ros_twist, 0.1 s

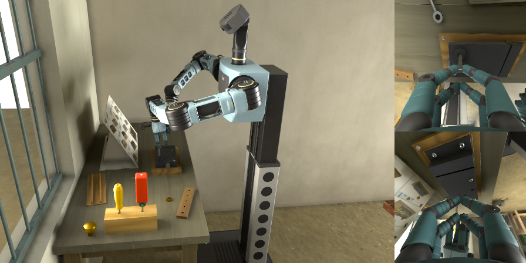R 359 -179 160, 16 55 -82, -96 28 0, 0, tips 18 -6 131, 19 7 130, -19 5 130, -19 -8 130. L 391 -55 138, -17 0 -99, -1 -100 0, 2, tips 19 9 130, 19 -9 130, -19 -5 130, -19 5 130. Base. Camera 440 1355 830, -14 -90 -40, -99 14 2

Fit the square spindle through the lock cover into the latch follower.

right_twist: {linear: {x: 0.000, y: 0.000, z: 0.000}, angular: {x: 0.00, y: 0.00, z: 0.00}}
right_gripper: {position: 0.000}
right_thumb: {thumb_x: 0.000, thumb_y: 0.000, thumb_z: 0.000}
right_index: {index_x: 0.000, index_y: 0.000, index_z: 0.000}
right_middle: {middle_x: 0.000, middle_y: 0.000, middle_z: 0.000}
right_ring: {ring_x: 0.000, ring_y: 0.000, ring_z: 0.000}
left_twist: {linear: {x: -0.003, y: 0.002, z: -0.042}, angular: {x: 0.00, y: 0.00, z: 0.00}}
left_gripper: {position: 0.000}
left_thumb: {thumb_x: 0.000, thumb_y: 0.000, thumb_z: 0.000}
left_index: {index_x: 0.000, index_y: 0.000, index_z: 0.000}
left_middle: {middle_x: 0.000, middle_y: 0.000, middle_z: 0.000}
left_ring: {ring_x: 0.000, ring_y: 0.000, ring_z: 0.000}
cmd_vel: {linear: {x: 0.000, y: 0.000}, angular: {z: 0.00}}
